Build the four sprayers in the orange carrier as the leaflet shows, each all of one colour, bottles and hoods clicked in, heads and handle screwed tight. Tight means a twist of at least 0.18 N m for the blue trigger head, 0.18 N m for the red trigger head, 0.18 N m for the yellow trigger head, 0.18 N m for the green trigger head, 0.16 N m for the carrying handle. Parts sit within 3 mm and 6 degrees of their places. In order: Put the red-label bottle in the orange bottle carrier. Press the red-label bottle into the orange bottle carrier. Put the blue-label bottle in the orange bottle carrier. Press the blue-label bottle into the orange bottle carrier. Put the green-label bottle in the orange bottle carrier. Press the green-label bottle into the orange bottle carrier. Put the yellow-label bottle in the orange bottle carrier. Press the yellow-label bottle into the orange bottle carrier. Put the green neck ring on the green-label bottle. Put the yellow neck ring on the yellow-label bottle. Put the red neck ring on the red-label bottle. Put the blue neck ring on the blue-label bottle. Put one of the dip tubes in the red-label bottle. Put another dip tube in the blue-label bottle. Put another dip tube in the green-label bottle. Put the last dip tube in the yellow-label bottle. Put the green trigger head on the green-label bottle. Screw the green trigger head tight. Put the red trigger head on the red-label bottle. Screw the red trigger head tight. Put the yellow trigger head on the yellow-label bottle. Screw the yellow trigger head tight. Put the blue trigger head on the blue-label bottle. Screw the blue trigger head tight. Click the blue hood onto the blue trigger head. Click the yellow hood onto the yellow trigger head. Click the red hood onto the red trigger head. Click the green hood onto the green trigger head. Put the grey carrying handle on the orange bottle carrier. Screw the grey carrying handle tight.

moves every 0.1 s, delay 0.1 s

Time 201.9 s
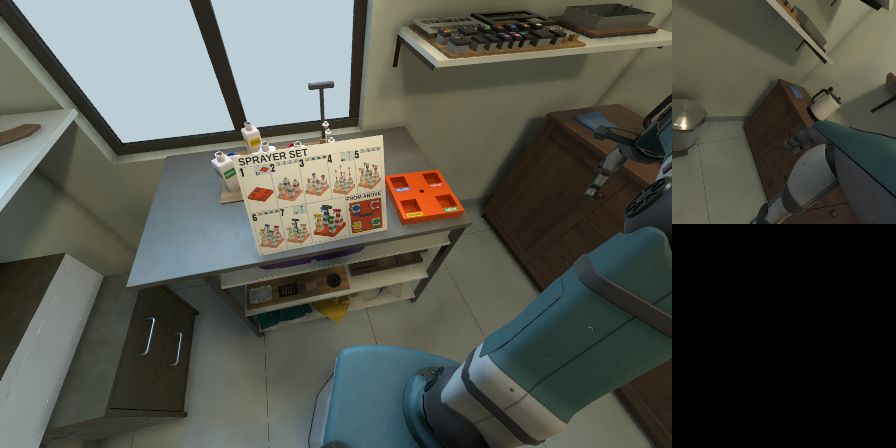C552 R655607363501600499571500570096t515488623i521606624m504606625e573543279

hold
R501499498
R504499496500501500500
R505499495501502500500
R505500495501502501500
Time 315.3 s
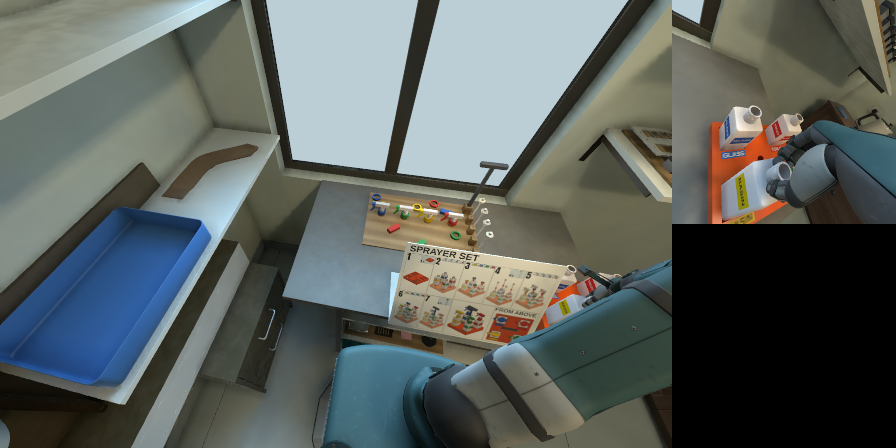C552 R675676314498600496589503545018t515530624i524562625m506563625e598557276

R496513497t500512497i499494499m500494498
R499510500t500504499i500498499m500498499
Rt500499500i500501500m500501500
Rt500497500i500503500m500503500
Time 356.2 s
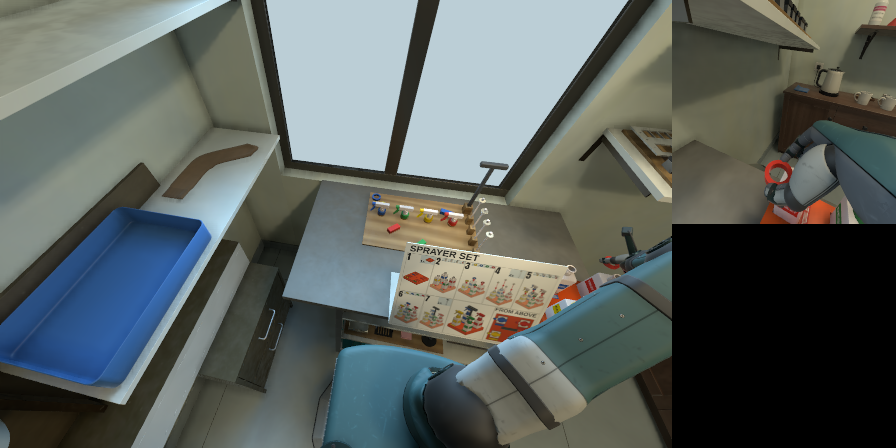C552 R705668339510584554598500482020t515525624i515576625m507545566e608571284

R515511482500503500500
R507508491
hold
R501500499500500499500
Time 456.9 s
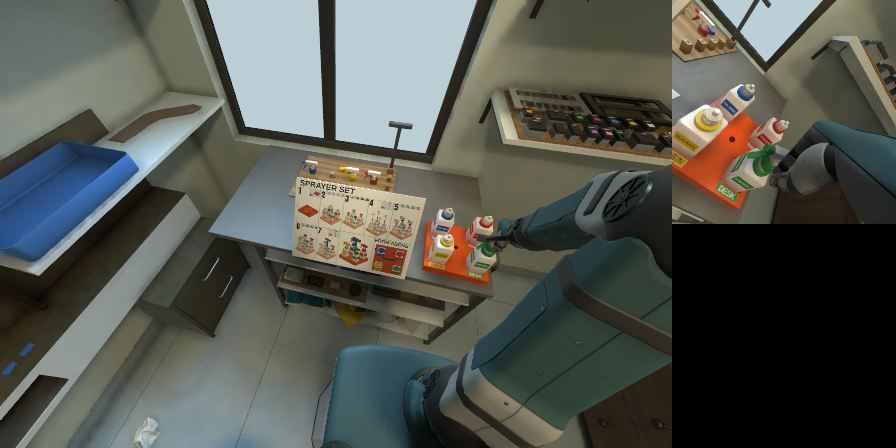C552 R615658348515599493542500591000t515539625i517550625m506544569e563540277

Rt501504498
Rt500503499i501500500m500500501
R499500500i500501500m500500503
R495500503500499500500
R491501507500497500500m500500502
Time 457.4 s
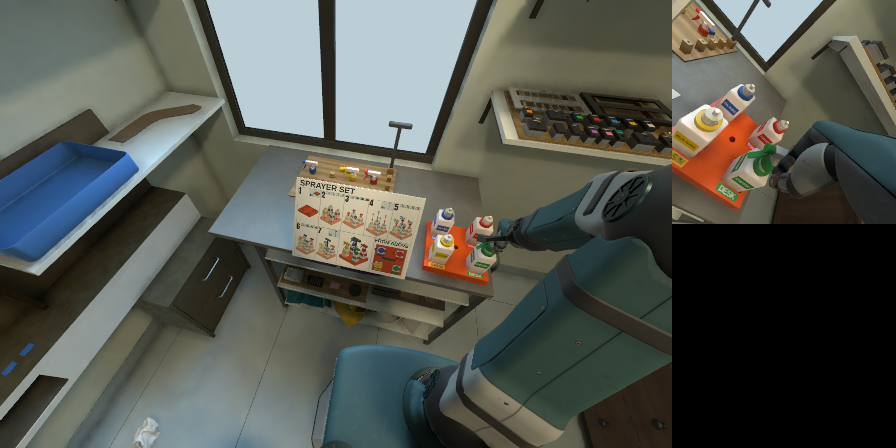C552 R615658348515599493542500591000t515538625i518549625m506544570e564540277

R488501511500496500500m500500502
R488500516500495500500
R490500523500495500500
R496500529500496500500i500502500
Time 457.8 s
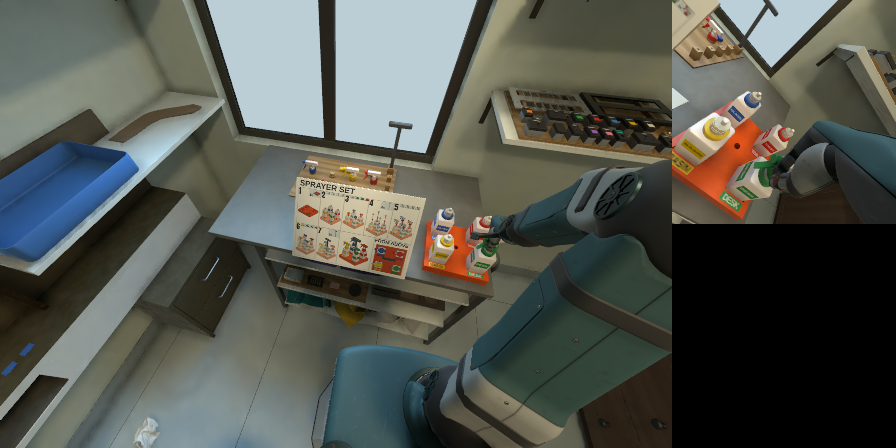C552 R611659352515599494537500593000t515538625i518549625m506544573e563540278

R504501530t500503499
R513501527
R521500521500502500500
R527500513500503500500
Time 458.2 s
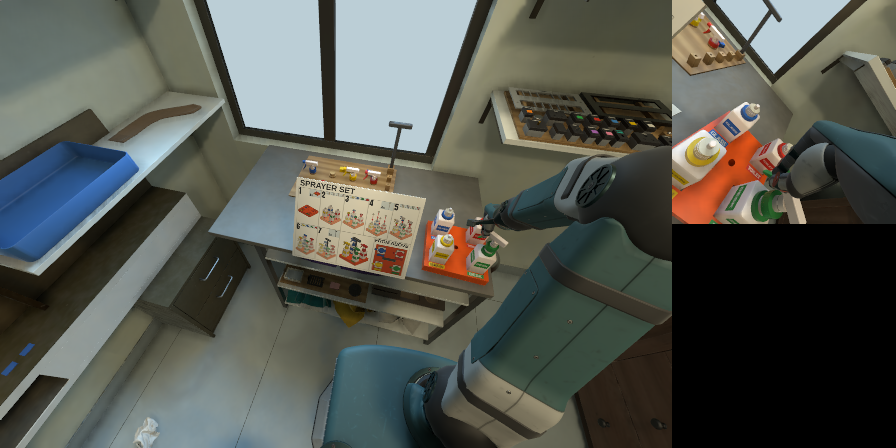C552 R612659363515599494534500594000t515538625i518549625m506544573e566543285

R530500504500505500500
R530500495501506499500t501508498i501496498
R527500485501506499500i500498499m500500499
R522500477500506500500t500510497i500496498m500500498
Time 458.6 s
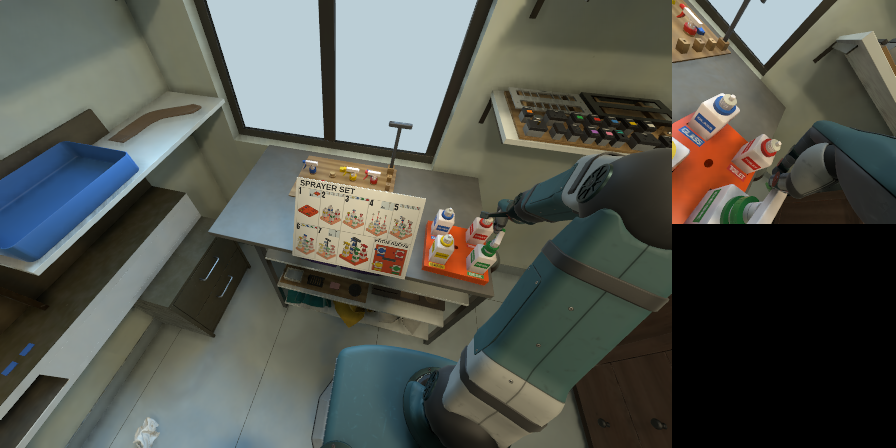C552 R624659366514599493540500592000t515538625i518549625m506544573e571547288

R514500472500506500500t500508498i500497499m500500498
R505501469500505500500i500498499
R495501469
R487500472t501504499i500501500m500500501
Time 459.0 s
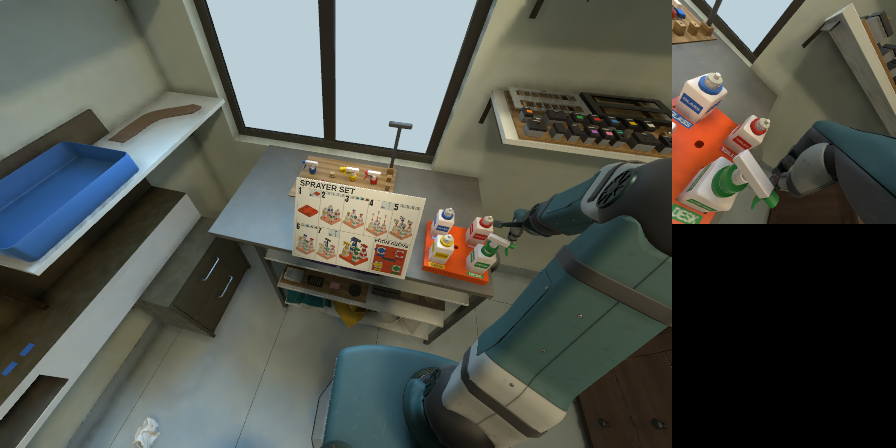C552 R630659355514599493547500588000t515539625i517549625m506544571e572545284

R479500478t501503499i500502500
R474501485500498500500t501502499i500503500m500500502
R470501495500495500500m500500502
R470501505500493500500t501504499i500501500
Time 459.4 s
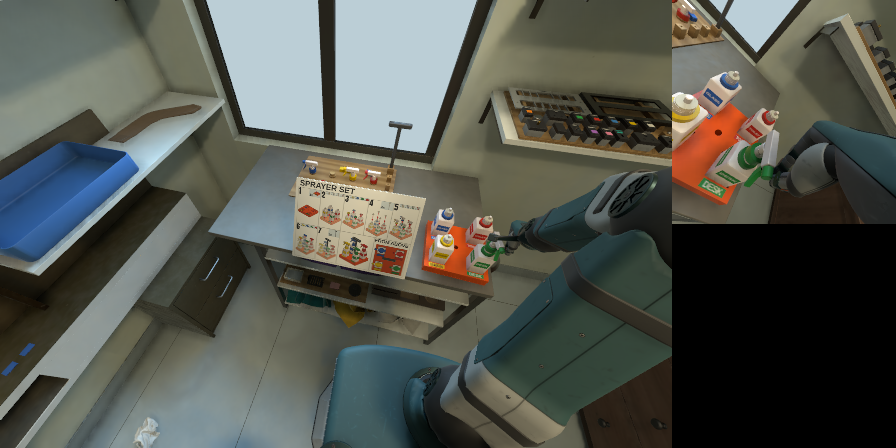C552 R622659346514599493547500588000t514539625i517550625m506544572e567541278

R473501515499493500500t501507498i500497499
R478501522499493501500t501510497i501495498m500500499
R485501528500494501500t501509498m500500498
R493500531500495500500i500496499m500500497
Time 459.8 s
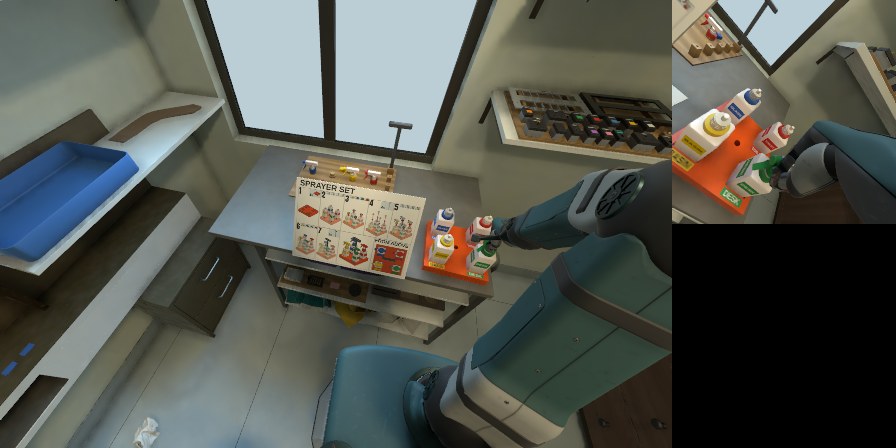C552 R611660351515599494538500593000t514539625i517549625m506544573e563540279

R503500531t501508498i499498499m500500498
R512500528t501503499i499503501m500500501
R520500522501502500500t502513495i502491496m500500497
R526500515501503500500t501506498i501496499
